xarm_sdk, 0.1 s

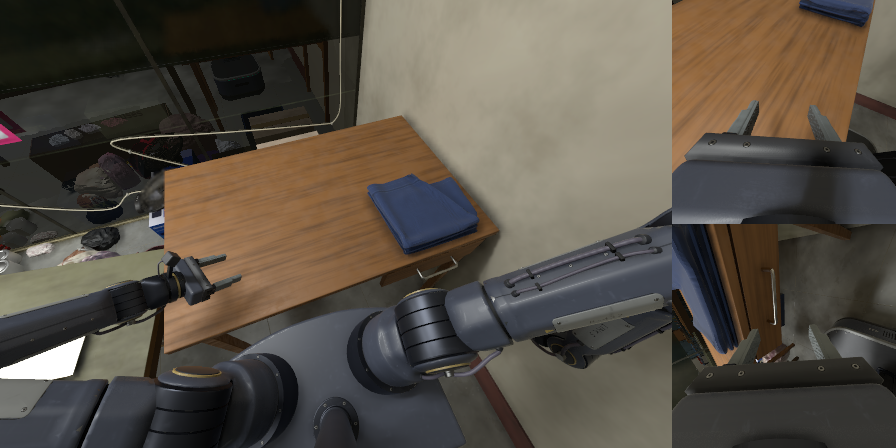R 106 -472 799, 66 10 -74, -74 -11 -67, 71. L 375 181 872, 35 -75 -56, -90 -43 0, 71. Base. Head -17 57. Camera 37 -21 1504, 52 -16 -84, -30 -96 0
right.set_servo_cartesian([105.5, -471.8, 799.0, -138.0, -0.1, -81.6])
right.set_gripper_position(547)
left.set_servo_cartesian([374.6, 181.2, 871.6, 179.8, -55.7, -64.4])
left.set_gripper_position(548)
base.move(0.0, 0.0, 0.0)
head.move(-17.2, 57.3)

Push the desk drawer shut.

finish()
